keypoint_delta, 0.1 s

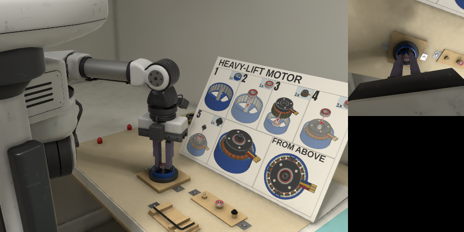R -26 423 789, 0 100 0, 93 0 -37, 18. Base. Camera 1332, 0 36 93, 100 0 0

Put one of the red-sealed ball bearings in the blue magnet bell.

R500509500517499494484500507
